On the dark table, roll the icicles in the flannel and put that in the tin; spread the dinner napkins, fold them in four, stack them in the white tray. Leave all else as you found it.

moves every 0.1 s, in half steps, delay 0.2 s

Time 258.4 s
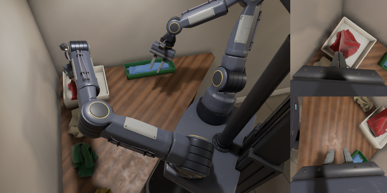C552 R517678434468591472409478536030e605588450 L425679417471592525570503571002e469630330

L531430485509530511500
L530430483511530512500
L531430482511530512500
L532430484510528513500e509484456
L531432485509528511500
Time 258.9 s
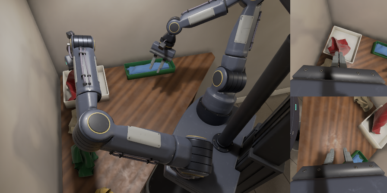C552 R517678433468590472409478536030e605588450 L433659413469586542586507550002e471621316

L532432484510530510500
L533434481511530512500
L536438478511528512500
L536440475509530508500e505504460
L539444471507532508500e502510467
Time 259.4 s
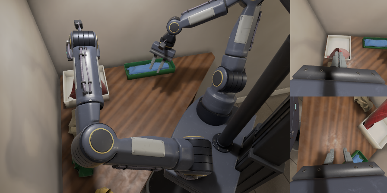C552 R517678433468591472409478536030e605588450 L443639408474577559596514523002e475616300

L541452470505532504500e502512471
L543454466504532500500e501512474
L545456461502534499500e499514478
L545460458503534501500
L547462457503534501500
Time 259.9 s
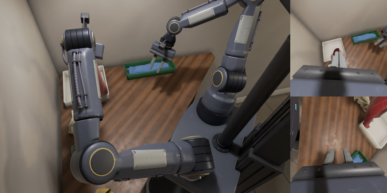C552 R517678433468591472409478536030e605588450 L454626399491573568598517494002e476619292

L548462459502532499500
L545464461502532499500
L543466462502530499500e494514497
L533472470502524499500e494512501
L521482481502516499500
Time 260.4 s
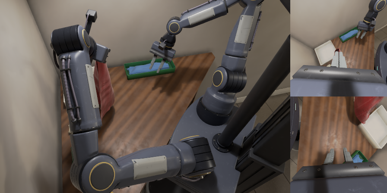C552 R517678433468591472409478536030e605588450 L465617389511571569593518467002e476621288

L513490490
hold
hold
hold
hold
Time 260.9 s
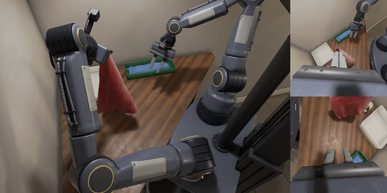C552 R517678433468591472409478536030e605588450 L469613386518571569589518459002e476622288

hold
hold
L503498498501502502500 B498500500
B490500500
L503498498500500500500 B475500500
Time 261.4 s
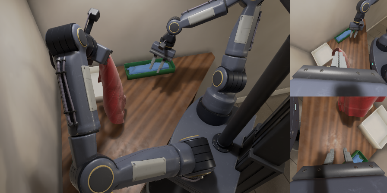C552 R517678433468591472409478536030e605588450 L469613386518571569589518459002e476622288

B460500501
B450500501
B448500501
B453500501
B462500501
